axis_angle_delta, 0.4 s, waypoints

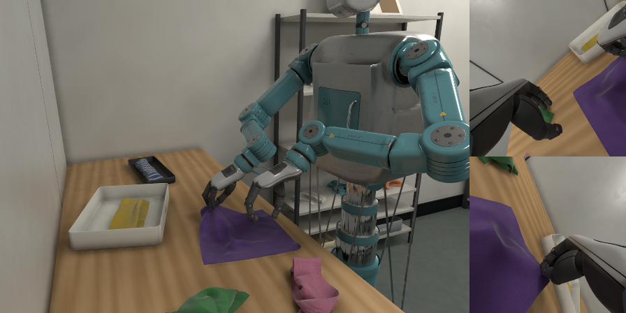R 514 -47 81, 19 -35 -92, 98 17 14, 0, tips 15 48 121, 21 55 124, 4 55 124. L 469 189 143, 14 0 -99, -99 0 -14, 43, tips 15 -18 124, 21 -76 125, 4 -76 125. Base. Camera 839 913 532, -36 -89 -29, -92 38 -2

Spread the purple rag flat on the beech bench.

right position: -0.7 0.8 2.0; rotation: -0.98 -0.16 -0.15 12.1; gripper: 0.0; thumb: 0.2 1.4 -0.7; index: -0.2 -1.3 -0.6; middle: 0.1 -0.7 -0.3
left position: 0.0 0.0 0.0; thumb: 0.0 0.0 0.0; index: 0.0 0.1 0.0; middle: 0.0 0.0 0.0
